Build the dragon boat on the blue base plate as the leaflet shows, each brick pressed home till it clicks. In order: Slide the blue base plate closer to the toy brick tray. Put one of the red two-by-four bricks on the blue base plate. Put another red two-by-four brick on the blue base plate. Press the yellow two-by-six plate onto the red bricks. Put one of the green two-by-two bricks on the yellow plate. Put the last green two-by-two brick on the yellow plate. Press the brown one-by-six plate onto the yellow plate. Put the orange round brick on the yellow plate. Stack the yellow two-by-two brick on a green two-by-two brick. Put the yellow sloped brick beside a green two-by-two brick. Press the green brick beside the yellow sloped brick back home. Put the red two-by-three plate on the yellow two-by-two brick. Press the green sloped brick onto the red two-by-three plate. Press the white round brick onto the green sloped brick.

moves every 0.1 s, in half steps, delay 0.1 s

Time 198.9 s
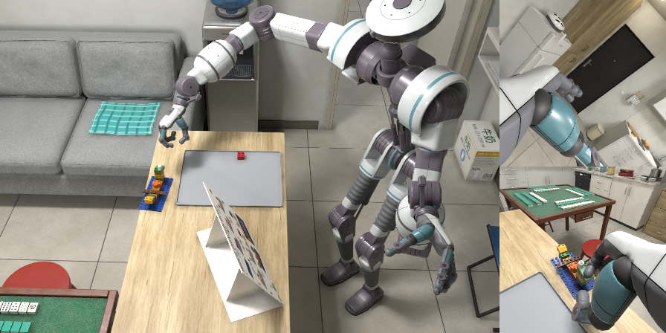C543 R421862673520589459415495447013t524534633i526582635m509554593e515776779 L599771449430516431430500571119t521514652i530370654m506370654e643867550

hold
hold
R499502498
R499502498t500501500i500499500
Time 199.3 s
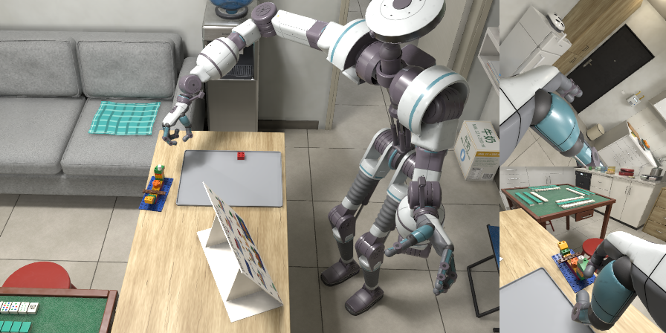C543 R422862675521589459415495447013t524534633i526582635m509554593e515776780 L599771449430516431430500571119t521514652i530370654m506370654e642867550

R490502490501502502500t500505500i501495500
R481504476505504502500t500508500i501492501
R477506469512510505500t500509500i500495500
R475506466518514508500t500501500i500495500
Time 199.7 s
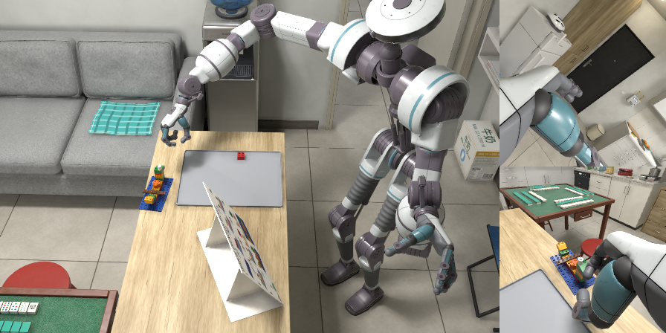C543 R420863672519590461414496449004t524540634i527576636m509554593e512778777 L599771450430516431430500571119t521514652i530370654m506370654e642867550

R474506464521516509500t500499500
R471506463524520510500t500501500
R470506461525520509500t500503500
R469506460527520508500t500501499i500497499m500500499
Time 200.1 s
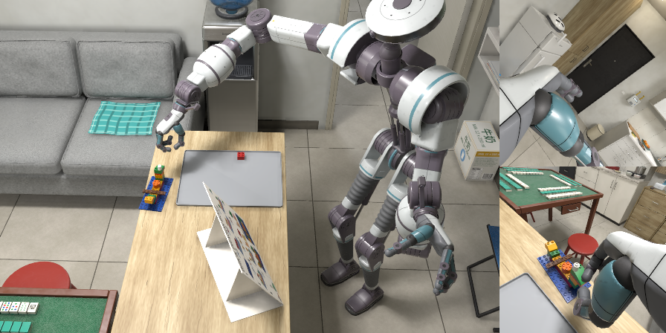C543 R413864665509596474408498460001t524542634i527573635m509554593e506781770 L599771449430516431430500571119t521514652i530370654m506370654e642867550

R468506461527520508500t500501500i500499500m500501500
R468508461527520508500t500501499i500499499m500501500e461522439
R470510461526518506500t500501500i500501500m500500501
R472510465522514504500t500501500
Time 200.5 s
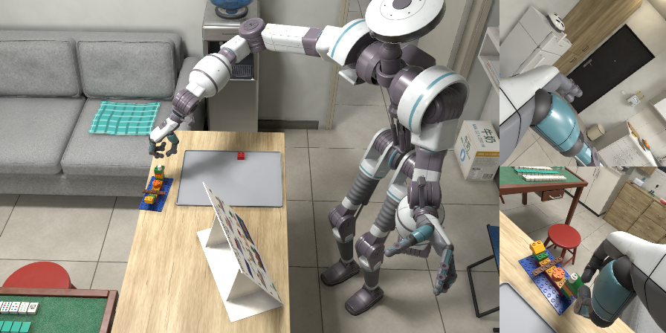C543 R406866657502600491403499474000t524544633i527571635m509555593e498786757 L599771449430516431430500571119t521514652i530370654m506370654e642867550

R481518476514510501500
R489520488
R496514497
R502504499501500502500
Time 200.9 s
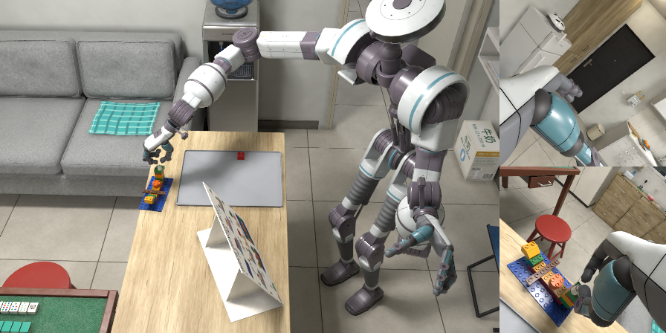C543 R402870653501600500402501480000t524544633i527572635m509554593e495789750 L599771449430516431430500571119t521514652i530370654m506370654e642867550

hold
hold
R498508501
R498514501
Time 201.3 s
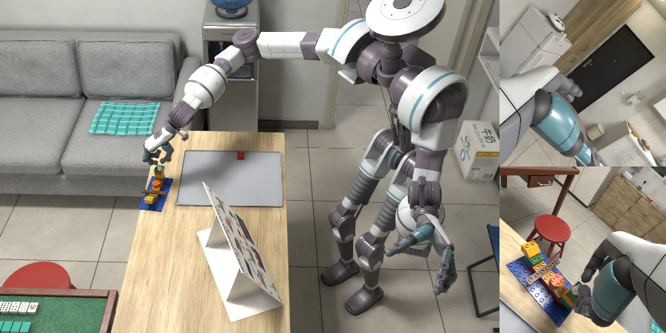C543 R402870653500600500402500480000t524544633i527572635m509554593e495790750 L599771449430516431430500571119t521514652i530370654m506370654e642867550

R499512503
R498506501
R500504500
R501506497
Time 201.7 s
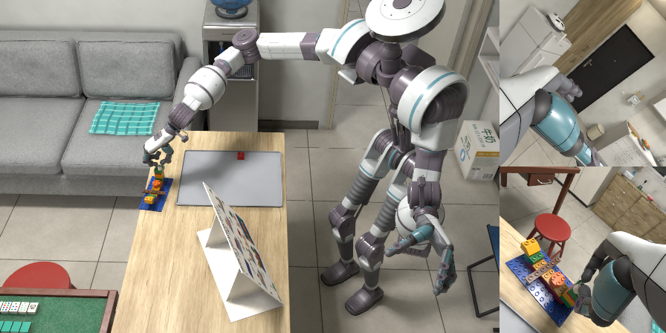C543 R402872653500600500402500480000t524544633i527572635m509554593e495791750 L599771449430516431430500571119t521514652i530370654m506370654e642867550

R499506498
R498504496
R499502498
hold
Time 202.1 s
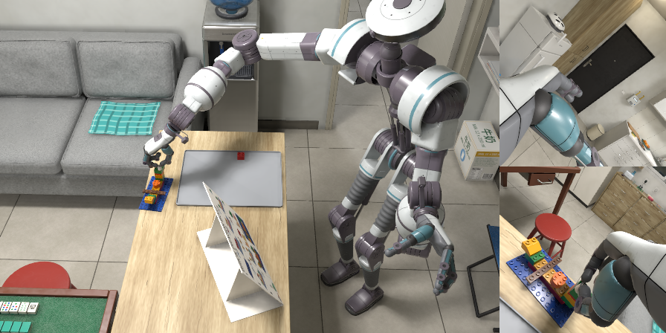C543 R402873652500600500402500480000t524544633i527572635m509554593e495791749 L599771449430516431430500571119t521514652i530370654m506370654e642867550

hold
R500502500
R500504500
R500504500
R500506500
R499508498i500500501
hold
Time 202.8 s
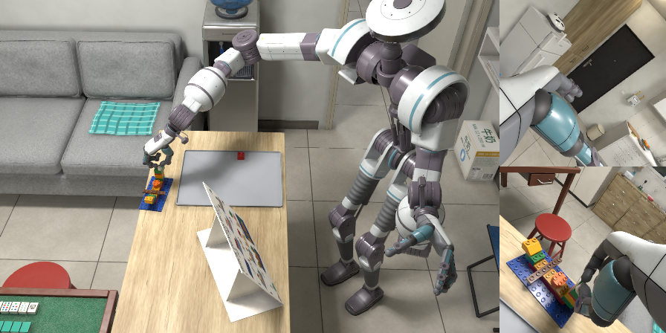C543 R402873652500600500402500480000t524545633i527572635m509554593e495791749 L599771449430516431430500571119t521514652i530370654m506370654e643867550

R500508500
hold
Rt500500501
hold
Ri499501502
hold
R502508499
hold
R499510498
R500510500
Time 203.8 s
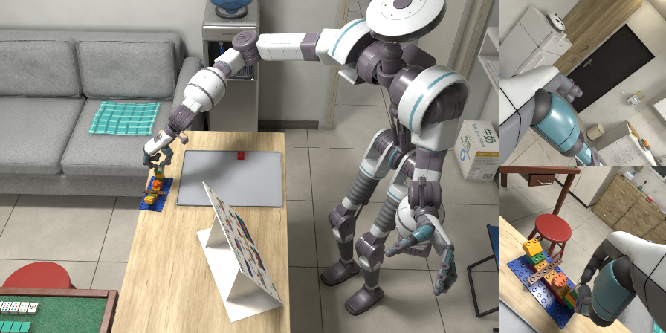C543 R402873652500600500402500480000t524544633i527571635m509554593e494792749 L599771449430516431430500571119t521514652i530370654m506370654e642867550

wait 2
R500504500
R501498502t500499501i499503501
R500482500t500494501i498507501
R501462502t500491500i498510500
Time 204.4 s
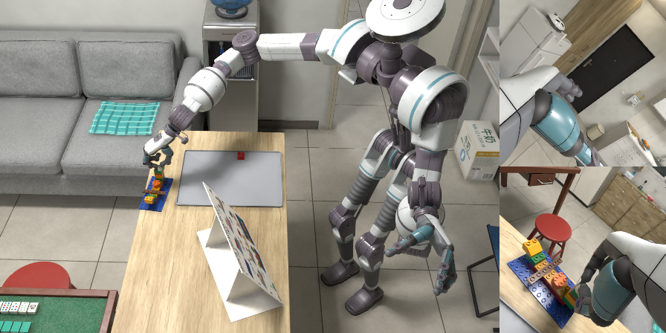C543 R402872652500600500402500480001t524543634i526575637m509554593e495791749 L599771449430516431430500571119t521514652i530370654m506370654e642867550

R505438509492496498500t500489500i499510499e506466528
R513428520482490496500t500489500i499509499
R527434538476486493500t500490500i499509499
R541450555472484490500
